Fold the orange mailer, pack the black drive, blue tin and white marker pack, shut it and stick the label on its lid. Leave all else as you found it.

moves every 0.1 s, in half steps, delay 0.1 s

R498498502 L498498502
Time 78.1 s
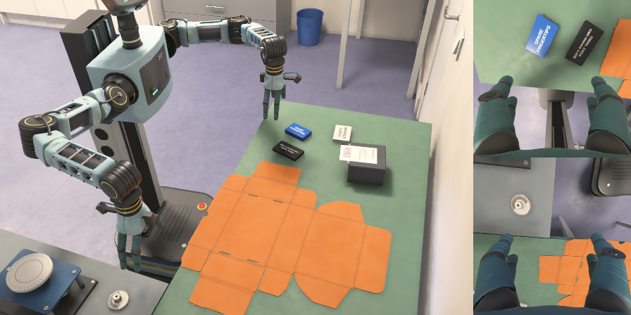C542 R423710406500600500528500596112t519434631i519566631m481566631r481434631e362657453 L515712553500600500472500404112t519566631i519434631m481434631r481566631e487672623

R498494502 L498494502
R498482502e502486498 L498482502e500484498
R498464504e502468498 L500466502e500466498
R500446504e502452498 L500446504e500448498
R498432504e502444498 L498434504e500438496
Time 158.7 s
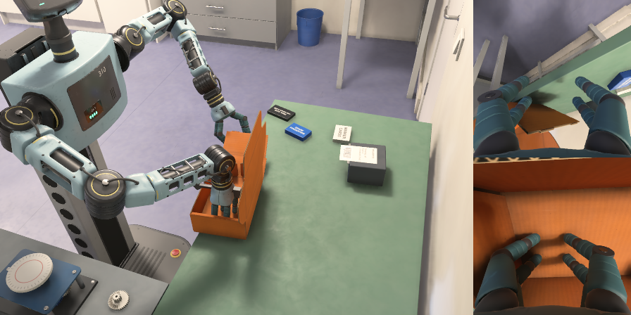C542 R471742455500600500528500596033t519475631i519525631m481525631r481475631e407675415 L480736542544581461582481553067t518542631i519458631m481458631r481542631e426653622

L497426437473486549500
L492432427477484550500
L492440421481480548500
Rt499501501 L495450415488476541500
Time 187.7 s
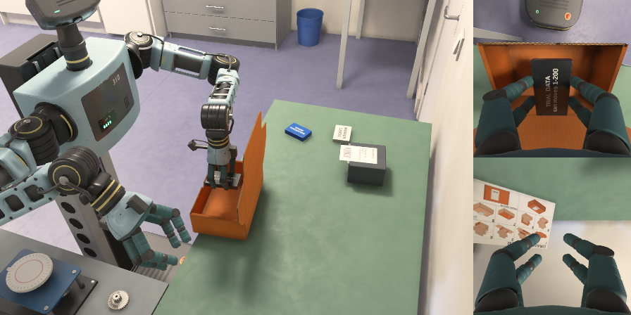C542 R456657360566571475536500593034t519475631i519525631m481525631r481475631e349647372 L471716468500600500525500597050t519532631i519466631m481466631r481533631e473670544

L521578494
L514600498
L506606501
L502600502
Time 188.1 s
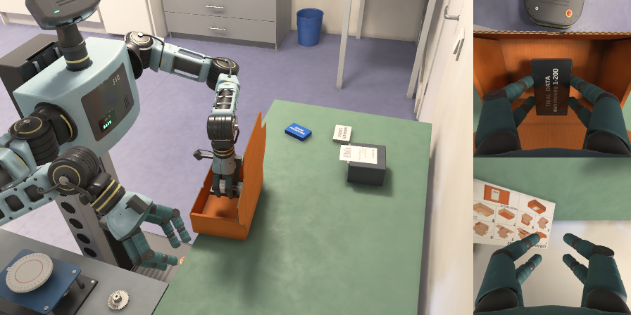C542 R456657361566571475536500593034t519475631i519525631m481525631r481475631e349647372 L474724467500600501525500597050t519532631i519466631m481466631r481533631e472674543

L498578504
L498556504
hold
L498514502
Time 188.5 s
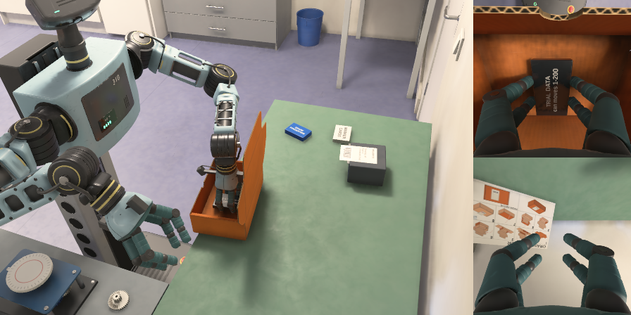C542 R456657360566571475536500593034t519475631i519525631m481525631r481475631e349647372 L474740467500600501525500597050t519532631i519466631m481466631r481533631e470680543

hold
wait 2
L500498502
hold
hold
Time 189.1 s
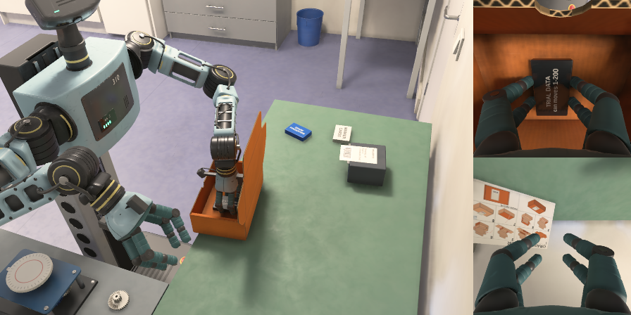C542 R456657360566571475536500593034t519475631i519525631m481525631r481475631e349647372 L474742467500600500525500597050t519532631i519466631m481467631r481533631e469680543

hold
Lt500491499i500516497m500516497r500485497
Lt500498500i500503500m500503500r500497500
Lt500502500i500498500m500498500r500502500
Lt500504500i500496500m500496500r500504500
Lt500508500i500493500m500492500r500507500
Lt500521500i500480500m500480500r500520500
L498500502t500522500i500478500m500478500r500522500
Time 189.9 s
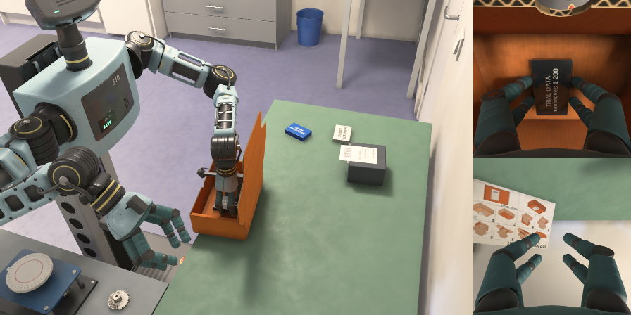C542 R456657360566571475536500593034t519475631i519525631m481525631r481475631e349647372 L474742467500600500525500597059t519537631i519462631m481463631r481537631e469680543

Li500483500m500483500
Li500492499m500492499
hold
L500498502
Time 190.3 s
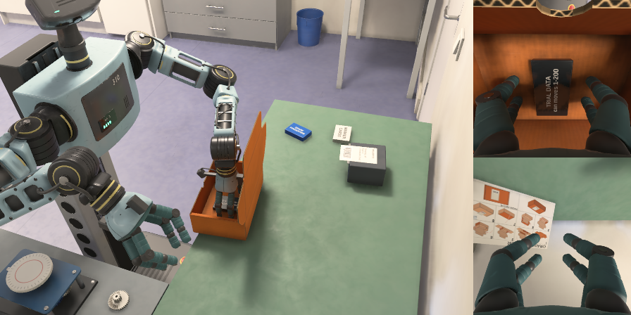C542 R456657360566571475536500593034t519475631i519525631m481525631r481475631e349647372 L474742467500600500525500597100t519558631i519442632m481442632r481557631e469680543

L500494504
L500476504
L500444504
L496406504
L487374505
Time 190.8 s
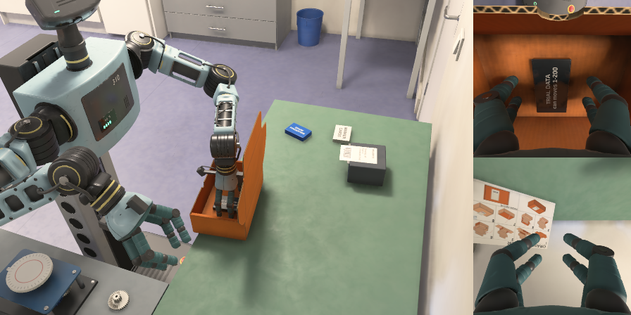C542 R456657360566571475536500593034t519475631i519525631m481525631r481475631e349647372 L474740467500600500525500597101t519559631i519442631m481442631r481558631e470679544

L479366512500498500500
L469386525500492500500
L472420551500482502500
L491454600502470502500
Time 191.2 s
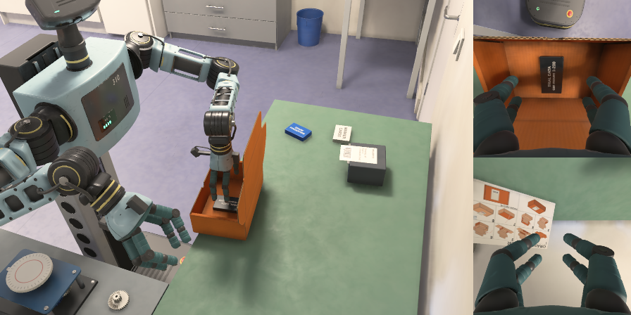C542 R456657360566571475536500593034t519475631i519525631m481525631r481475631e349647372 L473722468501600499525500597101t519559631i519442631m481442631r481558631e473673545

L513480646502462502500e491486640
L532492686502458502500
L545498702502456502500
L553500699502456502500
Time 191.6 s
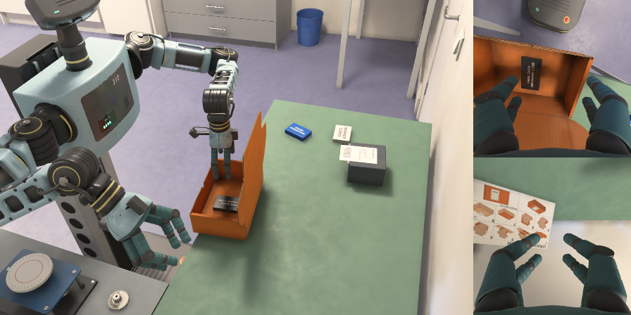C542 R456657360566571475536500593034t519475631i519525631m481525631r481475631e349647372 L473714487500600499506501600101t519559631i519442631m481442631r481558631e472671563

L561498683502454500500
L575498669504454500500
L586500656504454500500
L598502641502454500500
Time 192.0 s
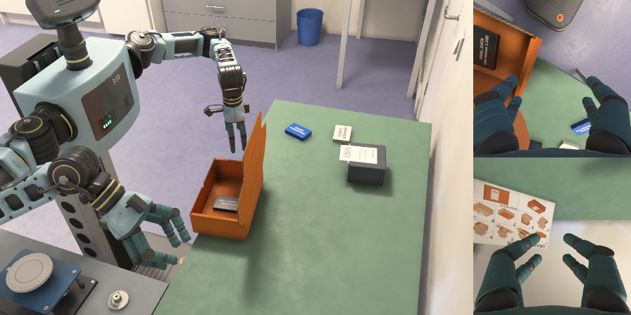C542 R456657361566571475536500593034t519475631i519525631m481525631r481475631e348647372 L482714516500600499482501598101t519559631i519442631m481442631r481558631e461665590

L605506626502454500500
L619510613502456498500
L632516601502456498500
L648524586502456498500
